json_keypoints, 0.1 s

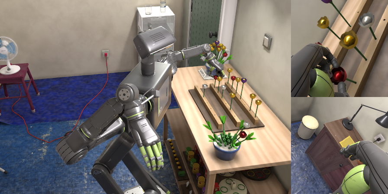R 198 -459 434, -1 -1 -100, 82 -57 0, 96, tips 15 -12 123, 21 106 124, 4 106 125, -13 107 122, -28 104 102. L 247 722 126, -1 -1 -100, -100 8 1, 17, tips 17 -23 106, 18 -66 107, 6 -44 69, -9 -40 61, -21 -40 55. Base. Camera 472 -1177 1149, -31 79 -53, 93 36 -2
{"right": {"points": [199.0, -457.9, 554.2, 150.5, -425.8, 434.3, 246.2, -491.4, 434.2], "thumb": [15.0, -12.0, 123.1], "index": [21.1, 105.7, 124.2], "middle": [4.0, 106.3, 125.3], "ring": [-12.5, 106.7, 121.6], "little": [-28.1, 104.4, 102.2]}, "left": {"points": [248.9, 722.9, 246.3, 229.2, 723.3, 126.5, 265.8, 720.2, 126.1], "thumb": [16.7, -23.2, 106.3], "index": [17.6, -66.4, 107.4], "middle": [6.2, -43.6, 68.7], "ring": [-9.4, -40.1, 61.1], "little": [-20.8, -40.0, 55.2]}, "base": [0.0, 0.0, 0.000]}

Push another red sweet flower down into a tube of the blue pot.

{"right": {"points": [199.2, -458.2, 554.2, 150.5, -426.0, 434.4, 246.2, -491.6, 434.0], "thumb": [14.9, -12.0, 123.1]}, "left": {"points": [248.8, 722.6, 252.4, 230.5, 722.8, 132.6, 264.2, 720.0, 132.2], "thumb": [16.6, -24.0, 105.9], "index": [17.6, -62.4, 106.4], "middle": [6.2, -43.5, 66.8], "ring": [-10.5, -41.0, 60.0], "little": [-20.8, -40.5, 54.0]}}
